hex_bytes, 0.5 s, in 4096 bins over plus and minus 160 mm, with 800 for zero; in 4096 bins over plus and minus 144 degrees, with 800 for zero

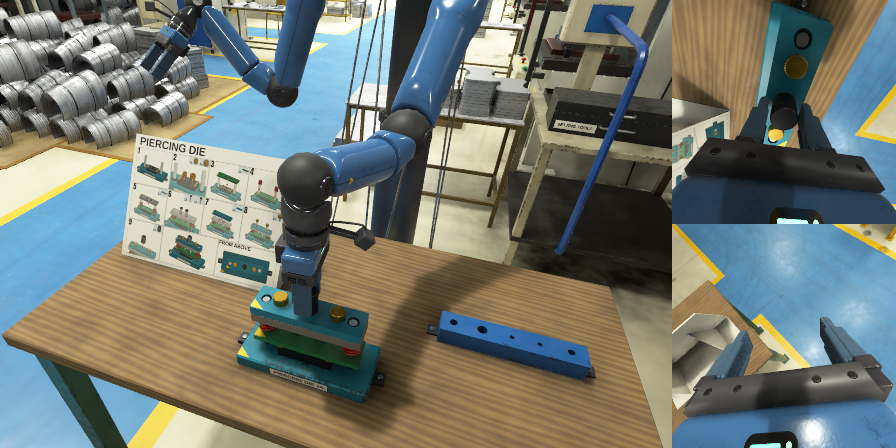R -507 297 1160, -58 70 -43, -60 0 80, 94. L -35 484 475, 0 100 0, -24 0 -97, 42. Base. Camera 650, 1 57 82, 100 -3 0

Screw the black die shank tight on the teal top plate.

80080080080080080000080681C8008028014AE8ED800800800
